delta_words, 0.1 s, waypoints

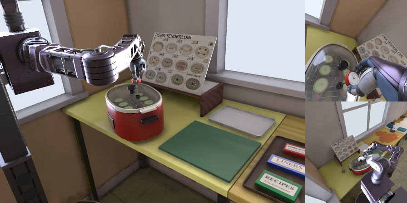R -101 352 993, -1 100 1, 7 -1 100, 33, tips 13 16 104, 20 62 105, 5 61 105, -9 36 47, -18 35 43. Base. Camera 628, -3 43 90, 100 8 0

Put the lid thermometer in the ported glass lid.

R right 1 down 21 tipnear 1 tipright 1 close 14t501515497i499493499m500493498r500500500l501499501 B500500500
